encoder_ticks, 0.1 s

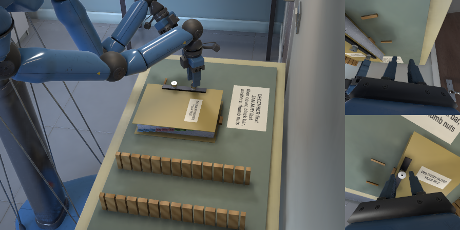R joints -46 55 43 0 -98 -169, 520 248 122, 0 0 -100, 57 -82 0, 36. L joints 53 7 120 40 -108 -53, 429 454 148, 61 -22 -77, 33 94 0, 31. Torso joints 668. Base. Camera 792 -1097 1214, -19 71 -68, 98 21 -6
1519,2678,2536,2049,931,130,36,2654,2130,3414,2508,816,1444,31,668,0,0,2048

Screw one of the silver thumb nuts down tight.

1520,2678,2526,2049,942,129,36,2654,2130,3414,2507,816,1444,31,668,0,0,2048
